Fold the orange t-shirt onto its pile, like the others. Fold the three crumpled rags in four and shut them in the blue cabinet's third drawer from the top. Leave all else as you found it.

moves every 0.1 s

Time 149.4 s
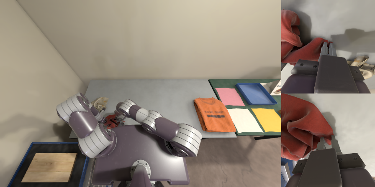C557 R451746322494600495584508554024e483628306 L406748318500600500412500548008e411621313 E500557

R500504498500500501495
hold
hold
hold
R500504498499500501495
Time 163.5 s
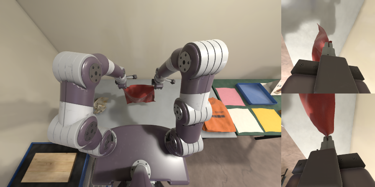C557 R531650362499596527499473596004e540541302 L469652361500596527499473596002e460545297 E500557

R503517526502500500500 L496516527503500500500
R503518526503500499500 L496518527503500500500
R503519524503500499500 L497519525503501500500
R502520523503500500500 L498520524503501500500
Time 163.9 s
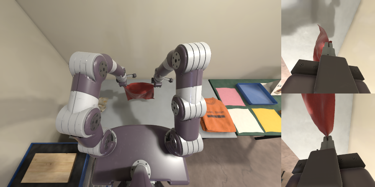C557 R532658371500596529499471596004e539548312 L468659371500596529499471596002e461552307 E500557

R501521523 L498521524503500501500
R500523524503500500500 L499523525503500501500
R500525525 L500525525503500500500
R500526524502500500500 L500526524
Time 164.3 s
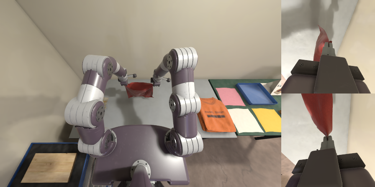C557 R532670383500595532499468595004e538558322 L468671383499595532500468595002e461562317 E500557

R500526521503500500500 L500526521502500500500
R500526515 L500526515502500500500
R500526504499500500500 L500526505500500500500
R500526494496500500500 L500526494496500500500
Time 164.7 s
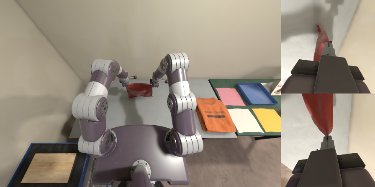C558 R532681388500595531499469595004e538569330 L468683388499595531499469595002e462573324 E500557

R501526482493500500500 L500527483493500500500
R501525475491500500500 L500527475491500500500
R500525472491500500500 L500526472491500500500
R500523472493500500500 L500523473493500500500
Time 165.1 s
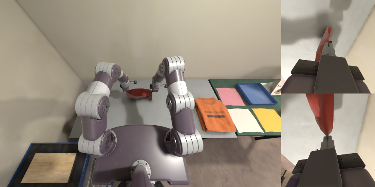C557 R532693379500598519499481598004e537575333 L468694378499598520499480598002e462579328 E500557

R500522471495500500500 L500522472494500500500
R500520472495500500500 L500522471495500500500
R500520471495500500500 L501521471495500500500
R500519470495500500500 L501520471495500500500
